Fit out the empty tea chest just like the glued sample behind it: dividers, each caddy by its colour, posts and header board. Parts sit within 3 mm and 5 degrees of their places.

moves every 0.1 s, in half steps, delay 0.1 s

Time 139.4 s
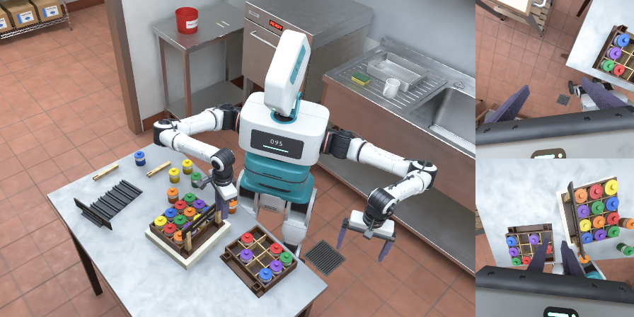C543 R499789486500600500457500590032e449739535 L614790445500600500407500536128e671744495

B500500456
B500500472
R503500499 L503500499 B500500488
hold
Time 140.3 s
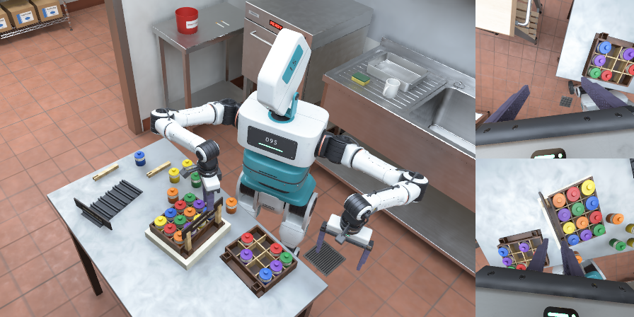C543 R489789494500600500468500595032e444739552 L598790440500600500411500546128e658744481

R493504514501500498510
R484512530
R475520551501502496500
R466524569502502494500
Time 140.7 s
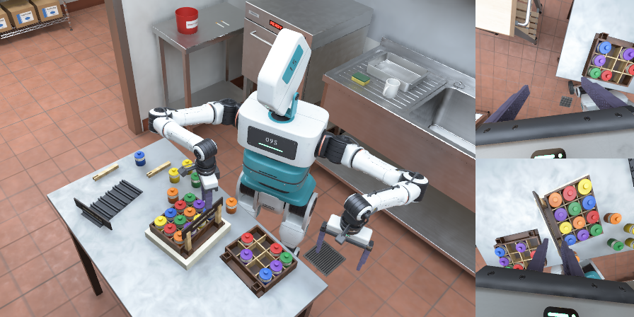C543 R486791498501600500468500595032e441740555 L598790440500600500411500546128e658744481

R457530589503502492500
R451536602504500491500
R447538607504500491500
R446538608506502492500
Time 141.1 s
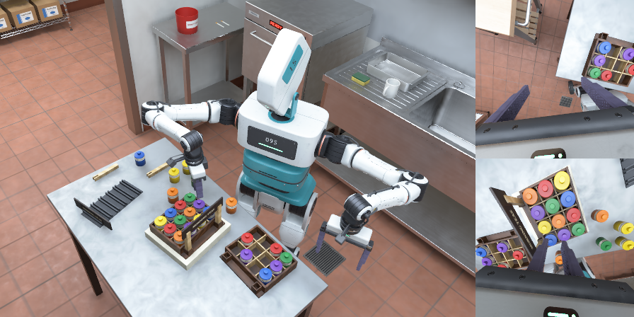C543 R477798518507600501469501595032e431747574 L598790440500600500411500546128e658744481

R448538610506502492500
R448538610506502492500
R446538608506502492500
R446538608506502492500
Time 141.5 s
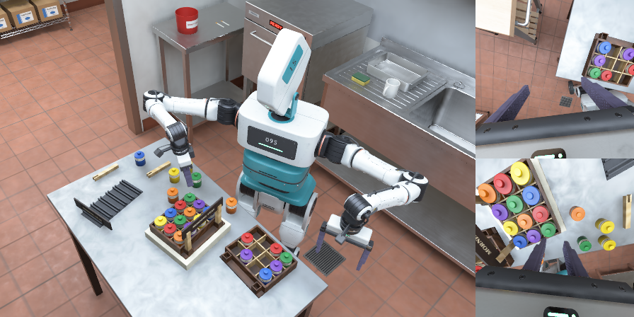C543 R465806542513599503470501596042e427755603 L598790440500600500411500546128e658744481

R446538608504502491500
R446538608504502491500
R447536607506502492500e560512608 Le502500501
R451536602504502493500
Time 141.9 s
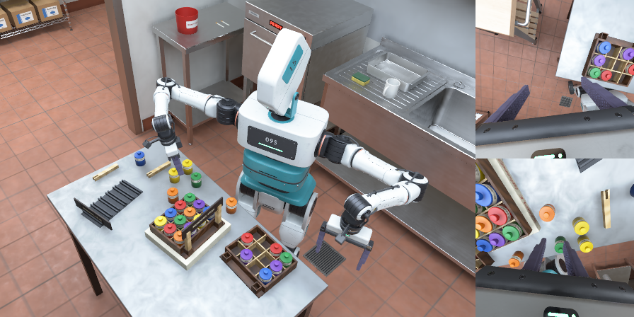C543 R454814566521598505472501596042e436758634 L598790440500600500411500546128e658744481

R461544580503500495500
R471550558505500496500
R484544530
R493534510
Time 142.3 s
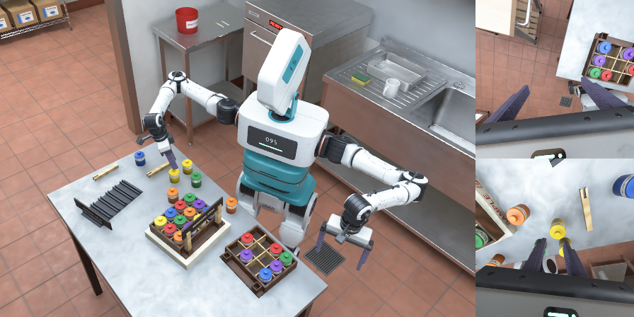C543 R446824581525596507473500596042e447759649 L598790440500600500411500546128e658744481

R498520503
hold
hold
hold
R499510497
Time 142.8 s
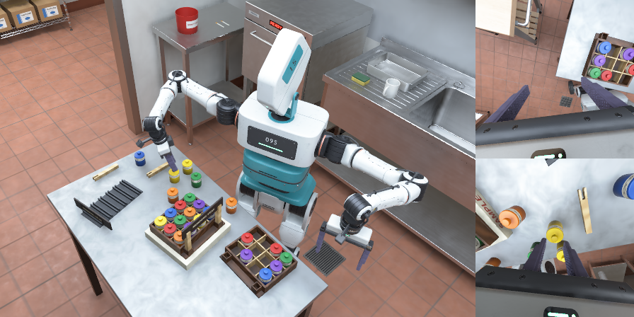C543 R446828582525597508473500596042e448759650 L598790440500600500411500546128e658744481

R499522497
R501526498498500499500
R500524500498500499460
R500514500500502500460
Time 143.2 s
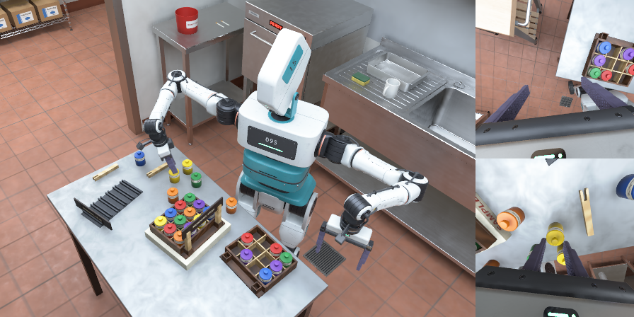C543 R446831582525597507472500596042e448759649 L598790440500600500411500546128e658744481

R500504500499502502460
R500500500
R500500500500500500475
hold
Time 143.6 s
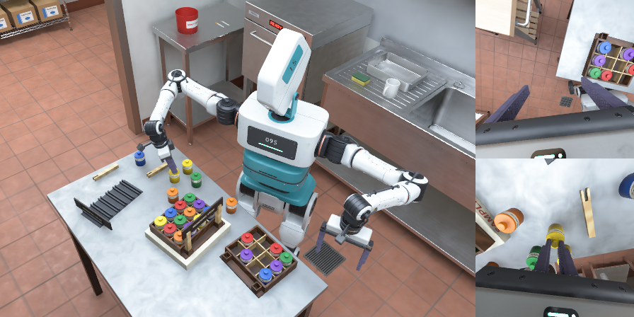C543 R446833582525597506473500596017e448758650 L598790440500600500411500546128e658744481

hold
hold
R500486500
R500466500e502506504
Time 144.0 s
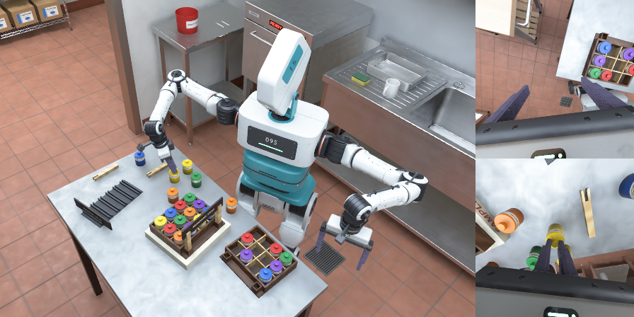C543 R446833582525597507473500596017e448758649 L598790440500600500411500546128e658744481

R504444498e502510501
R510430492
R527430477
R547440459
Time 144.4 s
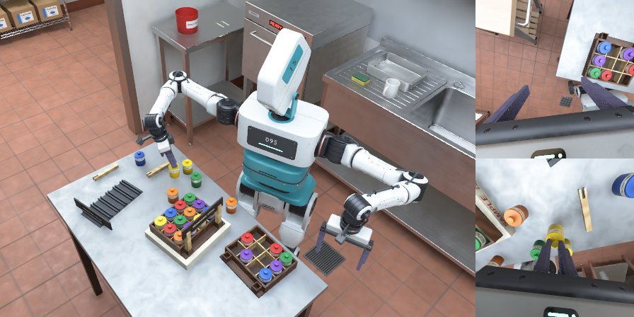C543 R447822581525597506473500596017e448760650 L598790440500600500411500546128e658744481

R569456441
R584472429501502498500
R590480423
R591480422498504499500
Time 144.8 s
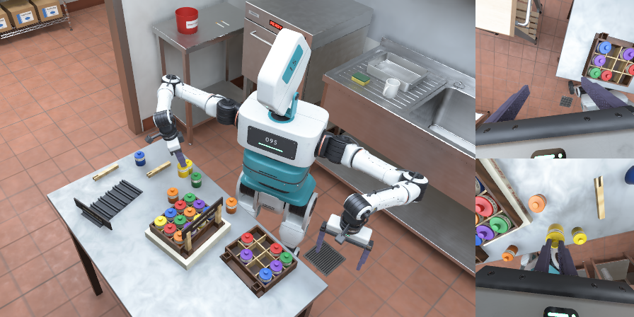C543 R460812569524597507474499596017e439759638 L598790440500600500411500546128e658744481

R593480420
R593482420e461482375
R590482416498502496500
R587480411
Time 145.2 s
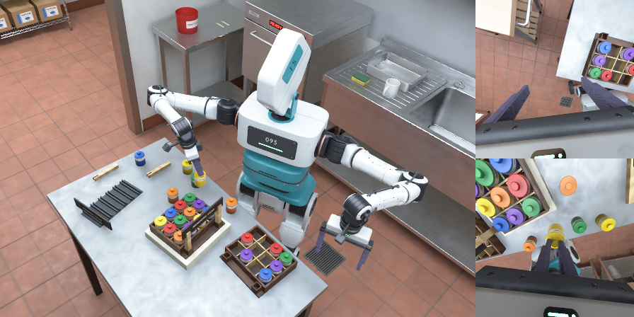C543 R480808552524597507475499597017e428756612 L598790440500600500411500546128e658744481

R582480408499504497500
R578480406
R575480403e531470371
R571480398497504498500
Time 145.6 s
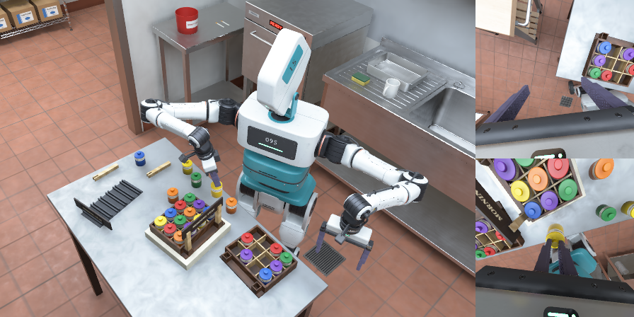C543 R498804533525597507477499597017e429751580 L598790440500600500411500546128e658744481

R566482395
R561482392
R558482389497502501500
R553482389497504501500
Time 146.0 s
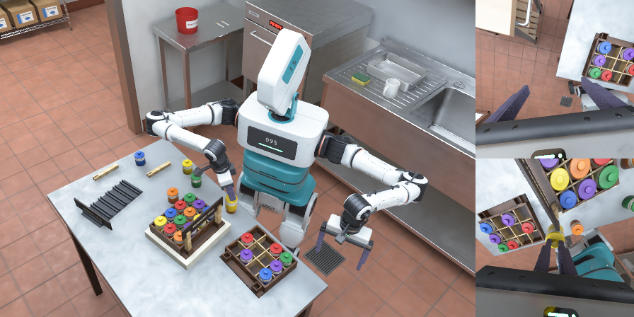C543 R512799511525597507478499598017e439746556 L598790440500600500411500546128e658744481

R550482387
R547482384
R547484384497504501500
R544490388
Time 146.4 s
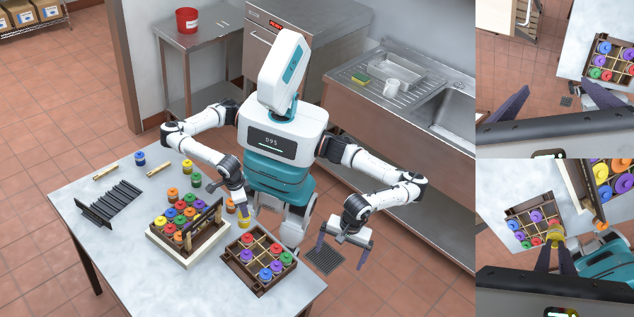C543 R524795488525597507479499598017e456744537 L598790440500600500411500546128e658744481

R541510397496504499500
R532534413
R521564437
R511588459
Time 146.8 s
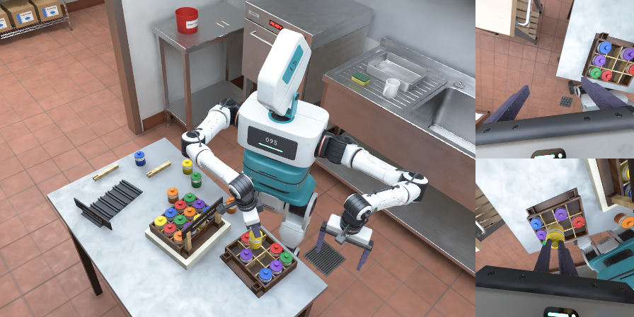C543 R534797467526596506481499598017e476744525 L598790440500600500411500546128e658744481

R501590477
R497580491
R497558498
R498538499
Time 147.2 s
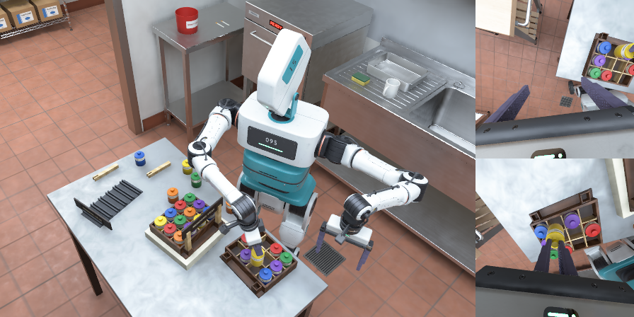C543 R535815462526597505482500598017e479754523 L598790440500600500411500546128e658744481

R498518499
hold
hold
hold
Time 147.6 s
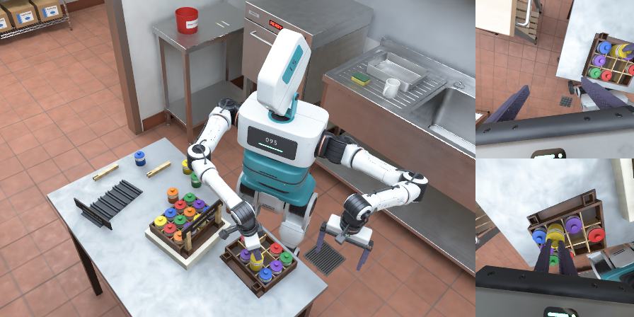C543 R535820461525597504482500598017e479756523 L598790440500600500411500546128e658744481

R499506502
R497510501
R497514501
R500514500
R500516500
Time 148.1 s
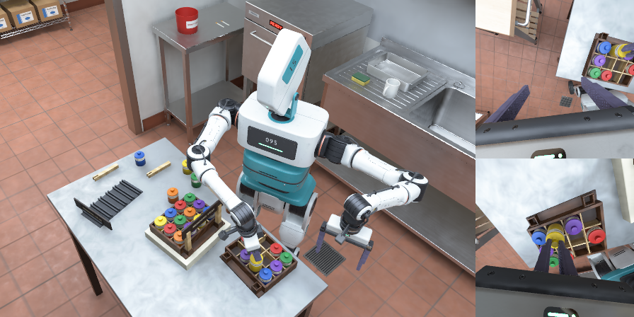C543 R535822461526597504482500598017e479757523 L598790440500600500411500546128e658744481

R500516500e501502498
R500516500e501502498
R502514501e501506498
R500510500e501506498
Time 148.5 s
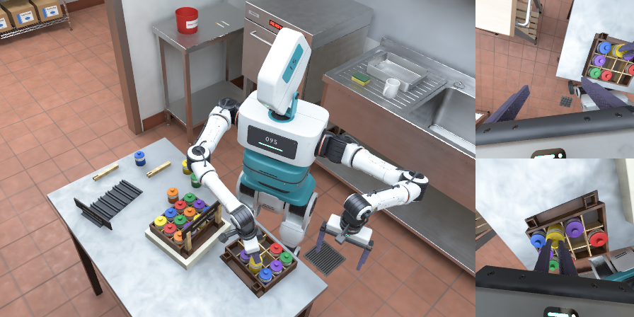C543 R535825461525597504482500598017e479758523 L598790440500600500411500546128e658744481

Re501500498
R500498500
hold
R500502500
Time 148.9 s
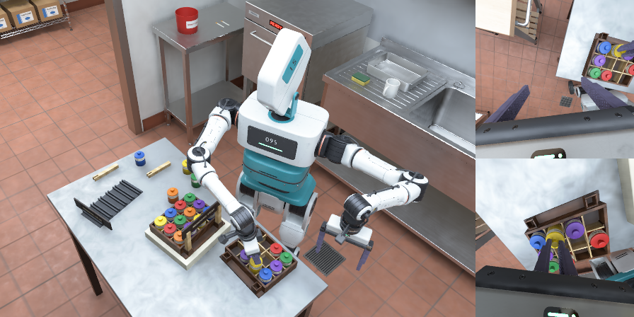C543 R535827461525597504482500598017e479759523 L598790440500600500411500546128e658744481

R500512500
R500524500
R500524500
R500518500500500500515
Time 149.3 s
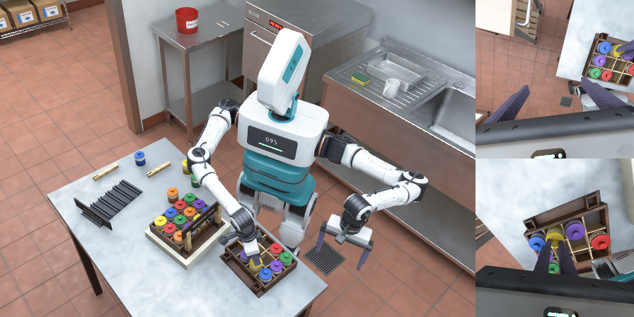C543 R535829461525597504482500598017e479760523 L598790440500600500411500546128e658744481

R500510500
hold
hold
hold
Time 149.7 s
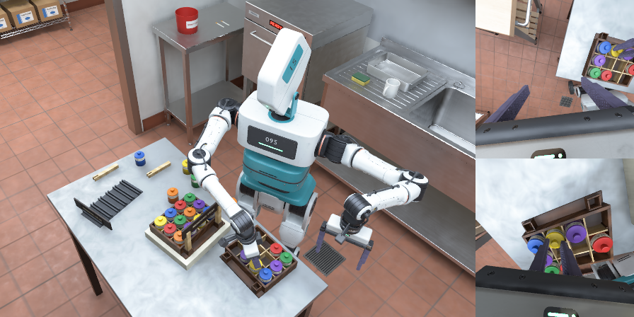C543 R535832461525597505482500598032e479762523 L598790440500600500411500546128e658744481

hold
R500488500
R500474500
R498460499500500507500
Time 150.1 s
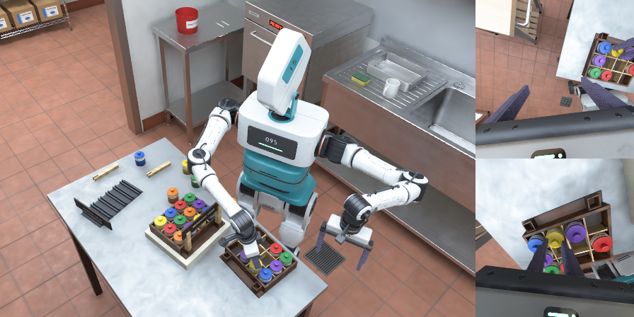C543 R535830461525597504482500598032e479761523 L598790440500600500411500546128e658744481

R496454499497500515500
R494460498496500524500
R491470499494500530500
R491480499495500528500
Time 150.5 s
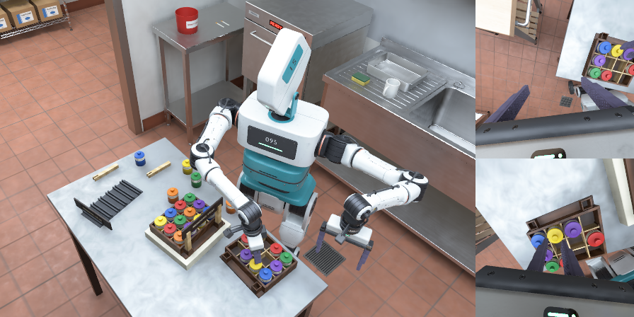C543 R534821461512599502482500598032e482754522 L598790440500600500411500546128e658744481

R494486498497500519500
R497494498498500511500
hold
hold
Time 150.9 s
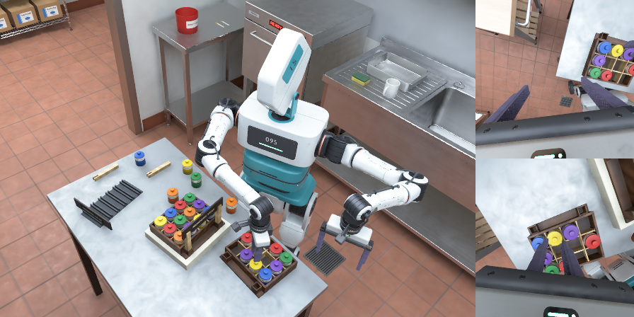C543 R532819461500600500482500598032e487749521 L598790440500600500411500546128e658744481

hold
B496500503
B484500510
R501498503 B468499518
B455499526
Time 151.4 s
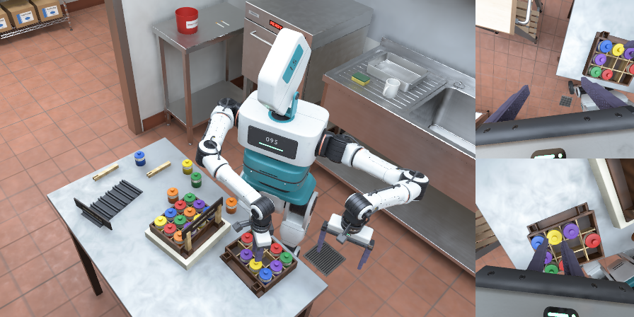C543 R535820462500600500481500598032e489749522 L600791442500600500411500545128e660744484

R506494506 L506496506 B449499530
B450499530
B457499525
R497502498 B471499517
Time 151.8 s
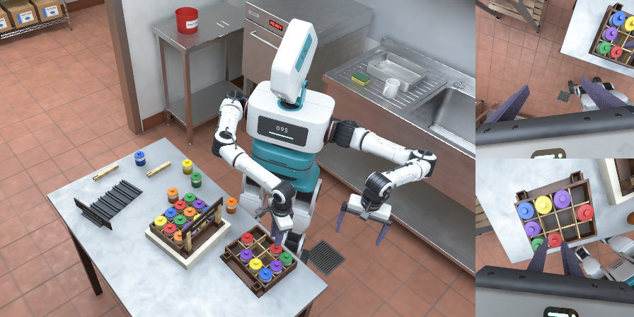C543 R554819480500600500473500596032e503749535 L622790466500600500407500538128e677744511

L495500497 B487500508
hold
hold
L500502500
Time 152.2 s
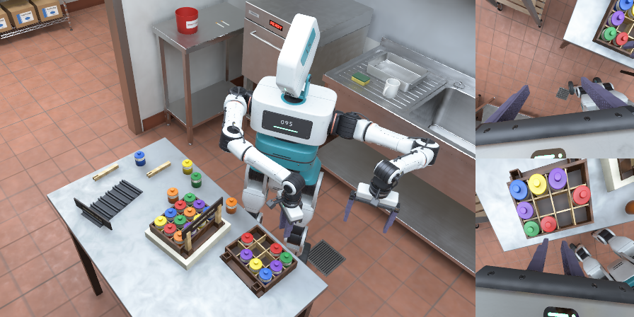C543 R561819487500600499469500595032e508749540 L628790475500600499406500535128e683744523

R501498503
hold
hold
R489500512501502498510
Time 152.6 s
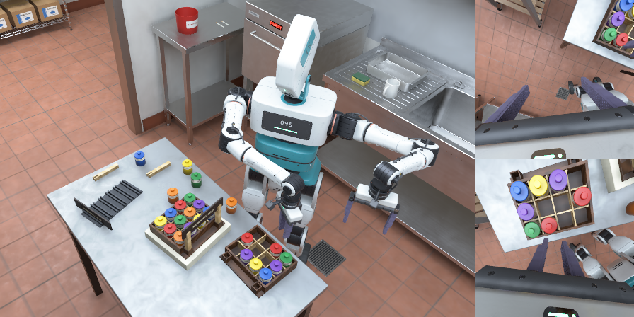C543 R560819486500600500469500595032e508749540 L628790474500600500406500535128e682744522

R476500525501504496500
R460500541502506494500
R448502556503510492500
R432502572504512491500
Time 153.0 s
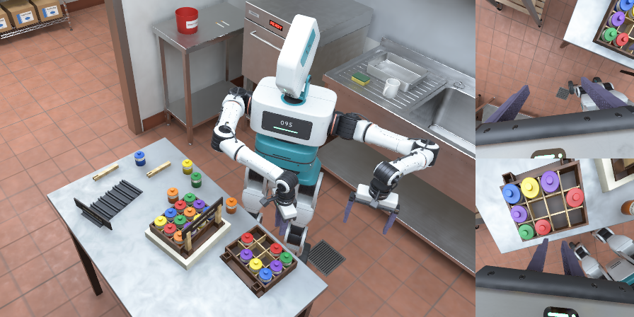C543 R556819492502600500472501596041e498749542 L628790474500600500406500535128e682744522

R422502583503514488500
R415502590505514486500
R414502592506514487500
R414502592506514487500
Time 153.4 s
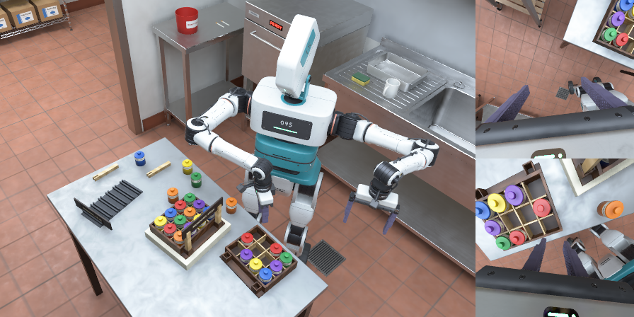C543 R540819509511599500482502598042e472749553 L628790474500600500406500535128e682744522

R417502591505514486500
R419502588503514488500e411510614
R426504578504514491500e432506608
R441516562503510492500
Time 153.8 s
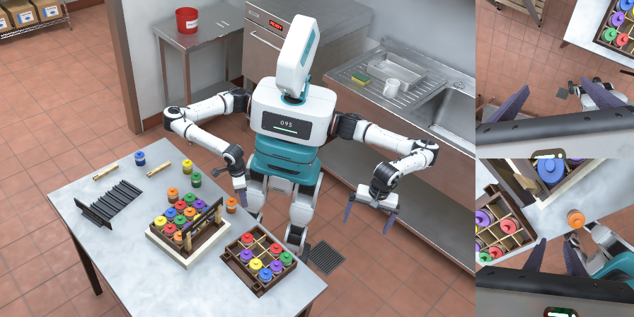C543 R522820528521598500493502600042e450752576 L628790474500600500406500535128e682744522

R458530544503506492500
R476536525
R491532510503502499500
R496520502
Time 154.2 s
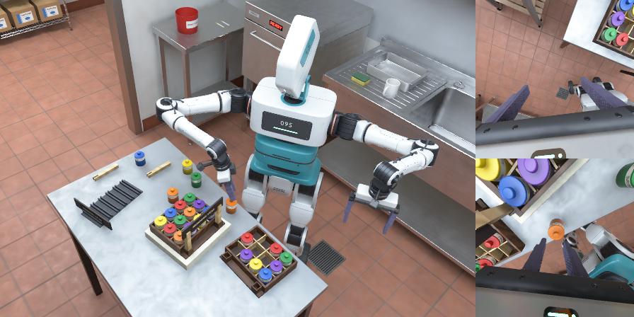C543 R512825538526596500498501600042e442756592 L628790474500600500406500535128e682744522

hold
hold
hold
hold
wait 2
